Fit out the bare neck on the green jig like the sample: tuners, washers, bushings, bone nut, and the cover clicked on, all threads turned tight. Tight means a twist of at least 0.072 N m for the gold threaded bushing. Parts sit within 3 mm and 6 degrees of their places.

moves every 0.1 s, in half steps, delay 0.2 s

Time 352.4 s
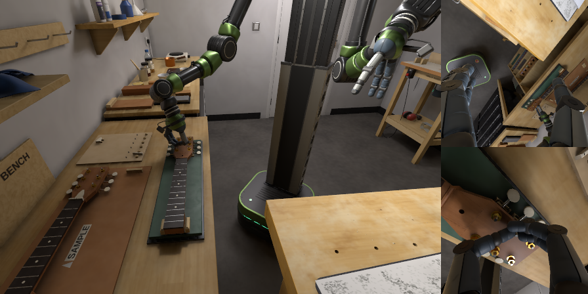C534 R452627442489599507418487556000t500492628i512498627m488512632e502543506 L601553393477596483423471443126t500575645i512426647m488426647e631561479

Rt500516489i500493495m500480487
Rt500506496i500498498m500492496
Rt500499500i500501500m500501500
Rt500498500i500503500m500502500
Rt500496500i500503500m500504500
Rt500495500i500504500m500505500
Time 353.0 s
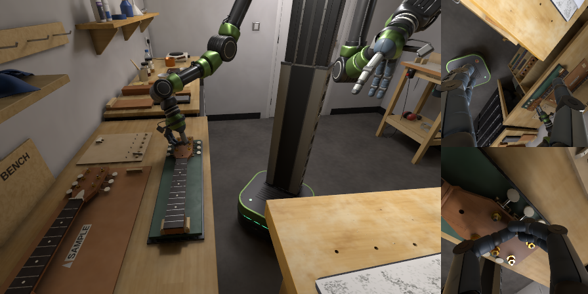C534 R452627442489599507419487557000t500491629i512500627m488513632e502543506 L601553394477596483423471443126t500575645i512426647m488426647e631561479

Rt500495501i500511502m500503500
Ri500511503m500499499
hold
Ri500505502
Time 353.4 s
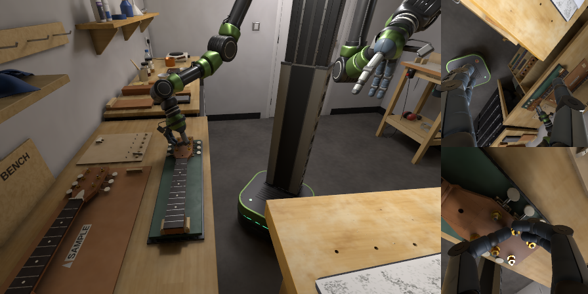C534 R452628442489599507419487557010t500486629i512509629m488516632e502543506 L601553393477596483423471443126t500575645i512426647m488426647e631561478

R502494502
R502474502500498500500
R502454502500492500500
R500444504502464498500
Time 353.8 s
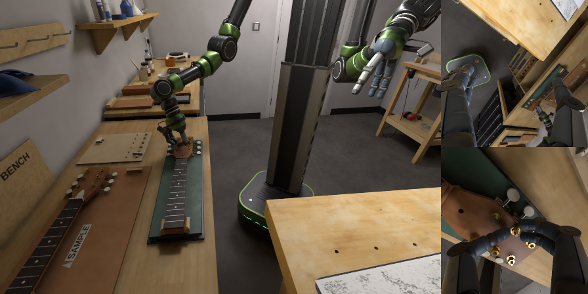C534 R452627442489599507419486556012t500486629i512513630m488515631e502543507 L601553393477596483423471443126t500575645i512426647m488426647e631561478

R499446508504430498500
R501460514500402506500
R503474516493384518500
R505488518488378527500
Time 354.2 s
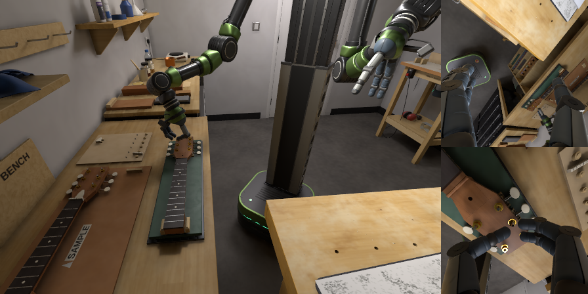C534 R452619443487599506408486537012t500486629i512514631m488515631e502543506 L601553394477596483423471443126t500575645i512426647m488426647e631561478

R505492518490374535500
R505494518500374534500
R505496518514372529500
R503496516526372526500
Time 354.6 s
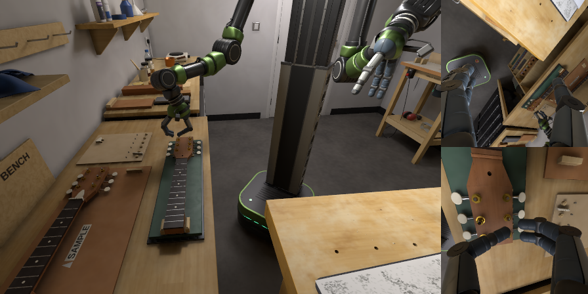C534 R451617445473595485411470467012t500486629i512514631m488515631e509548511 L601553394477596483423471443126t500575645i512426647m488426647e631561478

R501498514535372520500
R499498514537372516500
R499498514542372509500
R499498516546374497500
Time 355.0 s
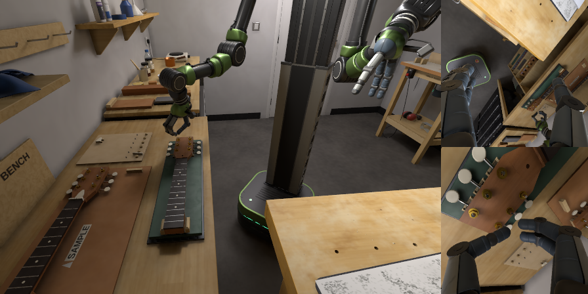C534 R451617447473594480451469419012t500486629i512514631m488515631e512549510 L601553393477596483423471443126t500575645i512426647m488426647e631561478

R499496514551378483500
R497496514552380473500
R497498512548380467500
R497500514536376470500
